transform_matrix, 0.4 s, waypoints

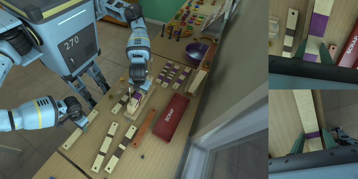R 292 -347 16, -1 -21 -98, -100 0 1, 48. L 505 -4 131, -1 21 -98, 100 1 0, 35. Base. Camera 700 -384 733, -31 49 -81, 86 51 -2
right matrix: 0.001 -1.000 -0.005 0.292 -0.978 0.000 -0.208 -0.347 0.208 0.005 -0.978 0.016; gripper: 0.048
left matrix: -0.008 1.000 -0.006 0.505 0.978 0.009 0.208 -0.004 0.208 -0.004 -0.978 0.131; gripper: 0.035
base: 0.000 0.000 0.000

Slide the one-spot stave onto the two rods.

right matrix: 0.001 -1.000 -0.005 0.293 -0.978 0.000 -0.208 -0.347 0.208 0.005 -0.978 0.016; gripper: 0.026
left matrix: -0.015 1.000 -0.016 0.505 0.980 0.018 0.199 -0.004 0.199 -0.012 -0.980 0.128; gripper: 0.048
